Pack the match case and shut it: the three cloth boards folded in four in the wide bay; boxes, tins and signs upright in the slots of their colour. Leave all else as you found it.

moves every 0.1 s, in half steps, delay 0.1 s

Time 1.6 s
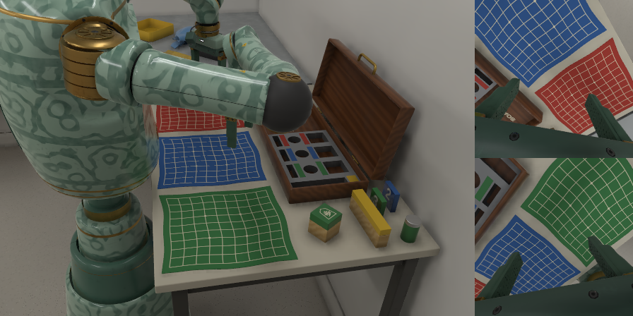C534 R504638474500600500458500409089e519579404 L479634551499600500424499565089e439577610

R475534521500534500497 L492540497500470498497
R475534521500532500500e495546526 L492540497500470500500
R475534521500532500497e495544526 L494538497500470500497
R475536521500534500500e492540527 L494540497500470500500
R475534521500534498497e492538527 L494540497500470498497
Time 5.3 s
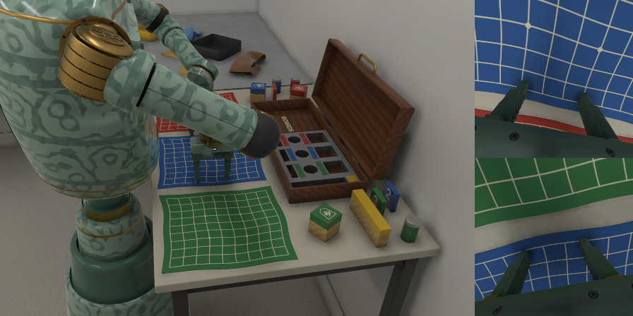C534 R486686493500600499401500484070e510609429 L475685549499600500401499484070e435606603

hold
R500508498500500502490 L500504500500500500490
R498506498500500502490 L500504500500500500490
R498506498500500502494 L500502500500500500490
R498504498500500502490 L498502500500500500490
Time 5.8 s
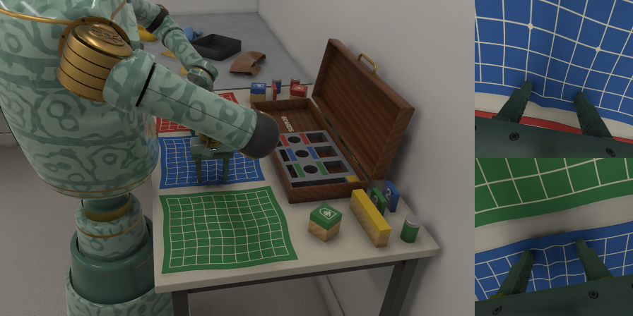C534 R486686493501600500401501483055e510609429 L475685549499600500401499484060e435606603

R498504498500500502492
L498502500500500500497
hold
R498504500500500500493 L500502500500500500492
hold
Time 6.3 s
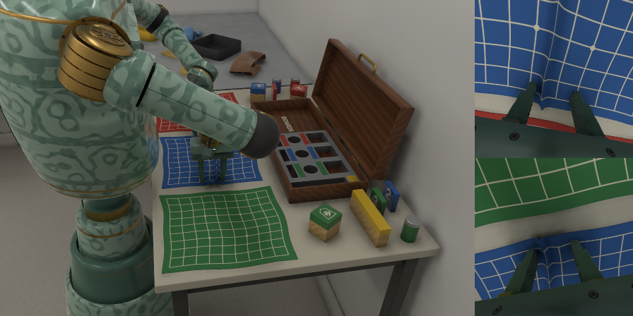C534 R486686493501600500401500483041e510609429 L475685548500600500401500484040e435606603

R498504498500500502492 L500502502500500500493
hold
hold
R500504498500500500493 L498502500500500500493
hold
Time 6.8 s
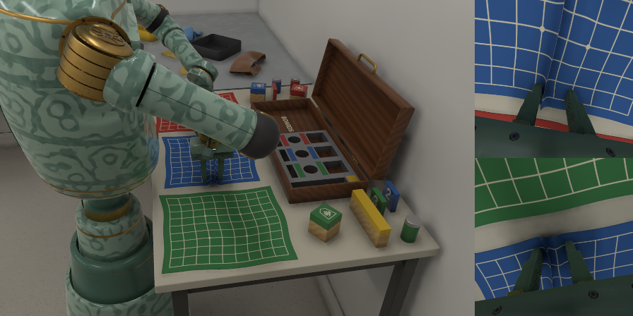C534 R486686493500600500401500483026e510609429 L475685549500600500401500484027e435606603

hold
R498504498500500500493 L500502502500500500492
hold
hold
R500504500500500502493 L500502500500500500494
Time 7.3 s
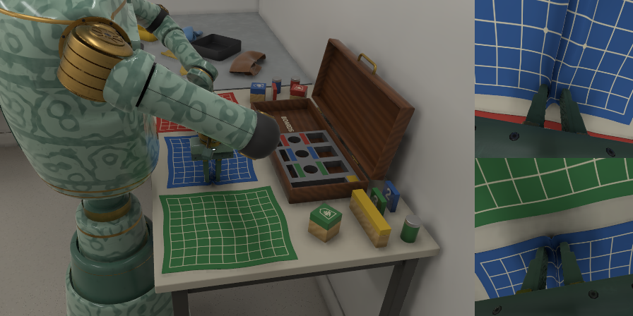C534 R486686493501600500401501483019e510609429 L475685549500600500401500484019e435606603

hold
hold
hold
R500504498500500500495 L498502502500500500494
hold
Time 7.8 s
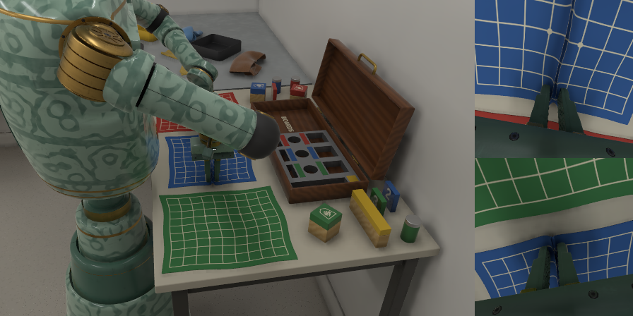C534 R486686493500600500401500483013e510609429 L475685549500600500401500484013e435606603

R498504498500500500503 L498502500500500500504
hold
R498504498500500500495 L500502500500500500495
hold
hold
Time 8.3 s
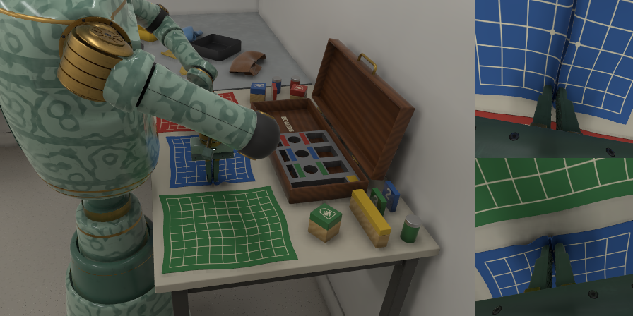C534 R486686493500600500401500483004e510609429 L475685549500600500401500484004e435606603

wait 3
R500496498 L498494502
R500486498 L498484502
R500468500 L500466500
R498452498 L500452498
R498444498 L500444500
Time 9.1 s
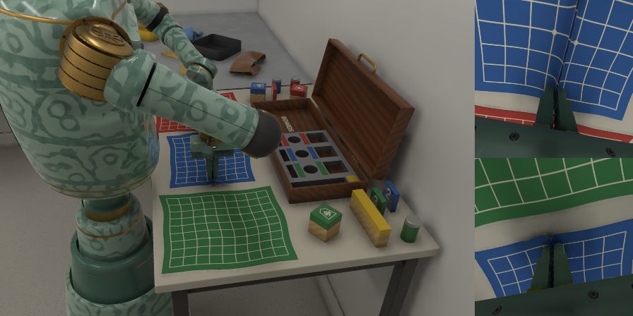C534 R486681493500600500401500483004e512606429 L475680549500600500401500484004e435603605

R500442498 L500442500
R500442500 L500442500
R500442498 L500442500
R500442500 L500442502
R498440498 L498440500
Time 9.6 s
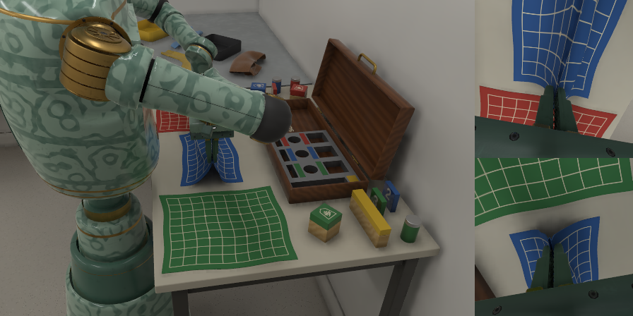C534 R486668493500600501401500484004e515598429 L475667549500600500401500484004e435598607

R498444498 L498444500
R500448498 L500448500
R500460500 L500460500500498502500
R500474500 L500472500
R498488500
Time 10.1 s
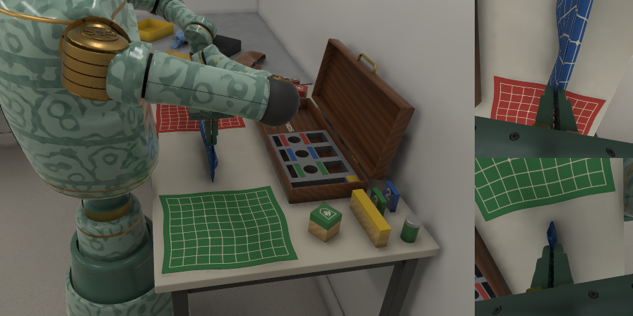C534 R486654493500600501401500484004e518590429 L475652549500600500401500483004e436591609

L500496500
hold
hold
hold
hold
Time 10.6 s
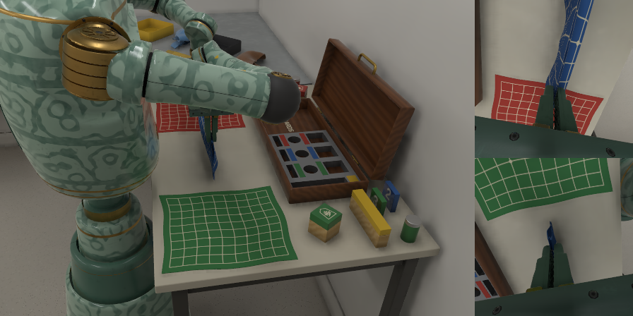C534 R486653493500600500401500484004e518589429 L475651549500600500401500483004e436591609

hold
hold
hold
hold
hold
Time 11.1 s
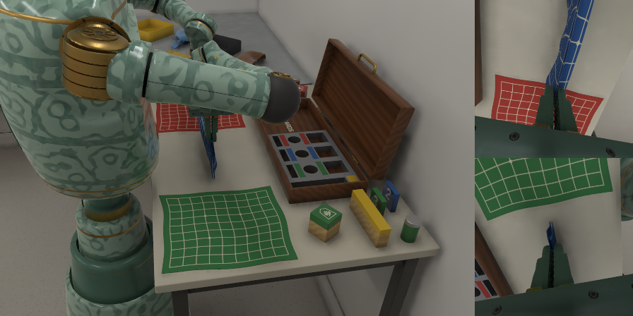C534 R486653493500600500401500484004e518589429 L475652549500600500401500483004e436591609

hold
hold
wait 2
R492500497 L492500499
R486500496e498508504 L484500498
R474502495e495512507 L474502497
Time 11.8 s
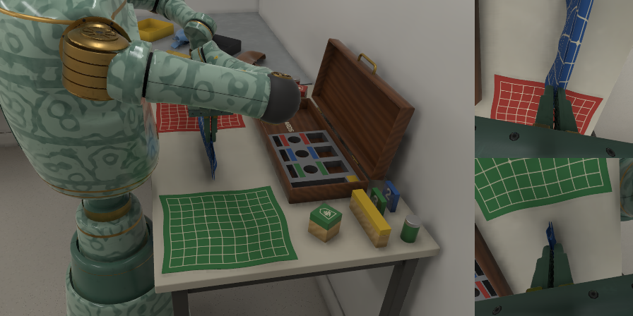C534 R485653493500600500401500484004e518589429 L474652548500600500401500483004e436591609

R467504494498500500500e497510510 L469504494
R473508492498500502500e495512507 L472508494500500502500
R486514496499500504500 L484514498499500504500
R506520501499500508500 L506520501499500506500
R522524503499500510500 L522526503499500510500
